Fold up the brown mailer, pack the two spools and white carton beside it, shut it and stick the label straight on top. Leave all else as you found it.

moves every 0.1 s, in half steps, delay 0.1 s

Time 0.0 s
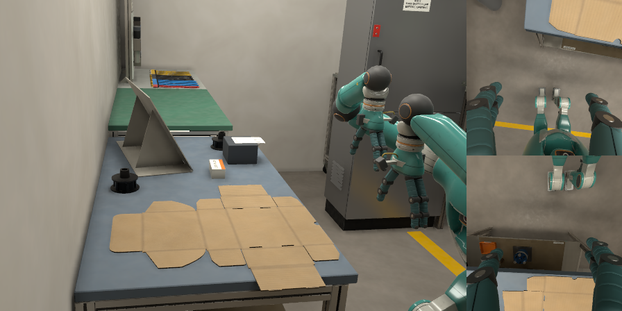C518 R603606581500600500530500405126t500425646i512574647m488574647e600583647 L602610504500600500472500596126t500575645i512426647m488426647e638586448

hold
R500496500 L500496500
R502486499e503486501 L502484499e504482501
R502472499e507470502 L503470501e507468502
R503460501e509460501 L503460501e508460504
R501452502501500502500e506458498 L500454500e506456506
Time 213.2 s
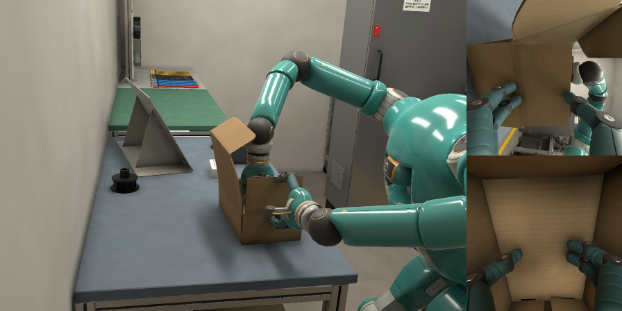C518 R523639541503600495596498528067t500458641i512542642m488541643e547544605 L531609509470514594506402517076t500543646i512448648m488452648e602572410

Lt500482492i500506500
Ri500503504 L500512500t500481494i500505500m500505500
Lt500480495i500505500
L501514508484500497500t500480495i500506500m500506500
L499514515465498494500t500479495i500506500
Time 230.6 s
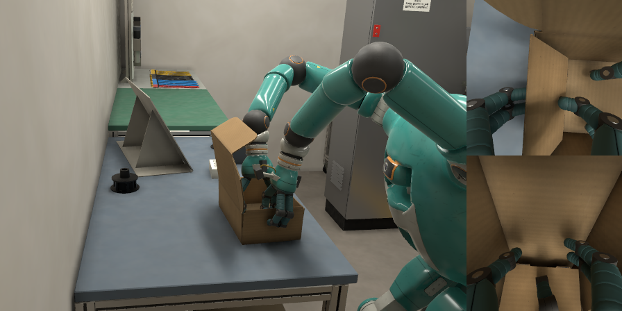C518 R524633536511591459593506537069t500456646i512540648m488544646e548551623 L527629517475596489471503596037t500528630i512474631m488474631e567527470

R510502472475500493500 Lm500501499
R505502484486500496500
hold
hold
hold
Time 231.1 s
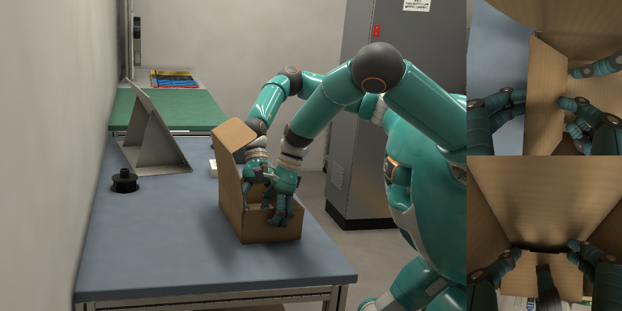C518 R526633529515581443593508536071t500455645i512543646m488544646e547559627 L527629517475596489471503596036t500528630i512474631m488474630e567527470

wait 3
R503502501
Lm500501500
R500500500 Li500499500m500500501
Lm500500501
R501500497 Lm500499500
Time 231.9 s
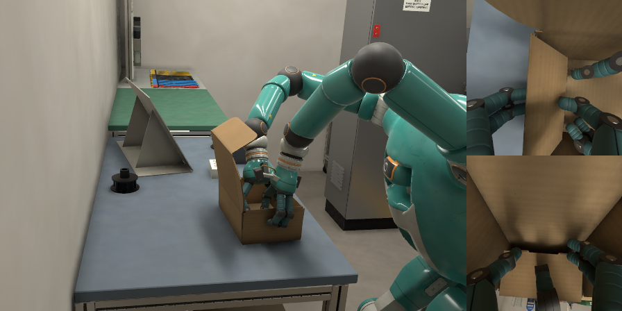C518 R526633529515581443593508536071t500455645i512543646m488544646e547559627 L527629517475596489471503596037t500528630i512474631m488474631e567527470

R502500487496500499500 Lm500500499
R503502478493500498500 L500502500503502501500
R505508475492500496500 L502500499514504504500i500501500e504512459
R507510477493500498500 L502496499525508507500m500501500e510526419
R508510479496500499500 L503494497539512511500e522542386
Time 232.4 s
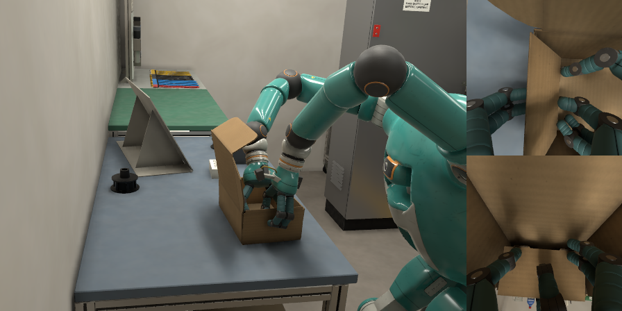C518 R527633525516578439593508535071t500455645i512543646m488544646e546562626 L527629517473596496473496596037t500527630i512473631m488473630e567528466

R505508482 L505492496549514514500
R503506484 L506490494553514515500
R505504488 L505490496552514513500t500503500i500498500m500499500
R503504491t500499500 L506488498552514513500
R503502491 L504486501550514513500t500506500i500496500m500497500
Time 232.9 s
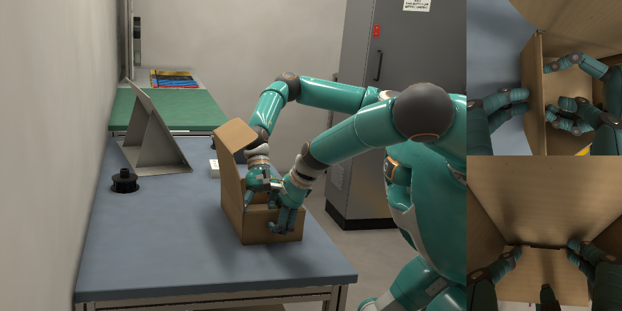C518 R528635522516577438593509535071t500456645i512543646m488544646e545563624 L528626516465586538487456589039t500528630i512472631m488471631e577540436

R503502491 L504484501547512515500i500497500m500498500
R503502491m500499500 L506482500540510514500t500504501i500496502m500498502e537538457
R501502491 L504482501530510514500t500504505i500496505m500498505e531532465
R501502491t500498500 L503484501523508512500i500498505m500500505e528546468
R501504491498500501500m500498500 L501486502522506510500t500501502i500501503m500504503e527564466
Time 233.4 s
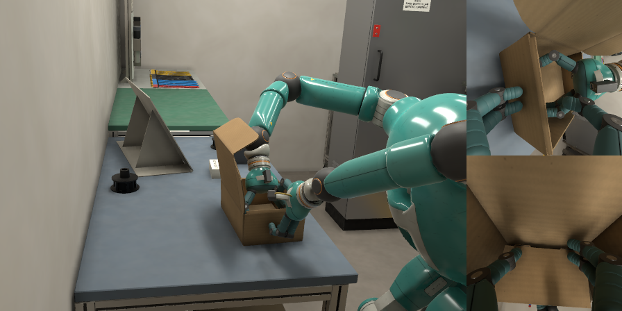C518 R529635521516577438593508535071t500456645i512543646m488544646e545563623 L530622516462560570503425566056t500534631i512462633m488461634e589550421

R503502491 L503488501520506510500t500504505i500499508m500502508e528574468
Ri500501500 L503486501518506511500t500504505i500501508m500503508e530574469
R505504490m500499501e499494490 L504484501521508512500t500503504i500504505m500507505e530576476
Re499494490 L507486502523508512500t500505507i500500508m500503509
R505504490 L505484503523508512500i500501507m500504508
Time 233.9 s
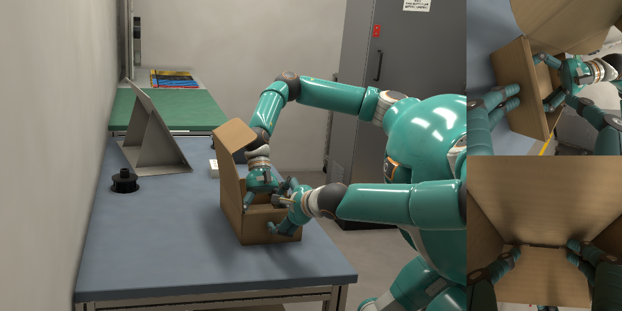C518 R529635520516577438593509535071t500454645i512543646m488543646e545563622 L531618514462544581514416552068t500540639i512455643m488454643e599568412

R505506490i500502501 L507486502522510510500i500502507m500506507
Rt500501500 L502488506517506507500t500502502i500505503m500509504
Rm500501500 L499494511i500508501m500512501
Li500508500
R506504494t500501500i500502501 Li500508499m500515499
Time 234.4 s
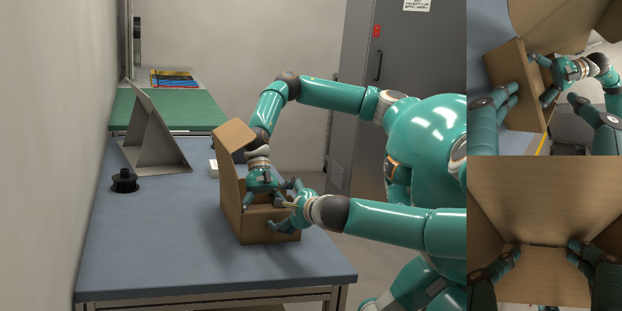C518 R528635519516577438593509535072t500454645i512543646m488543646e545562621 L533615512463532587521411541077t500545645i512451650m488449650e605579409

Rm500501500 Li500509498
Ri500502501 Li500510498m500516498
Rt500501500 Li500510497m500516497
Lm500516496
Li500507498m500515497
Li500506498m500514497
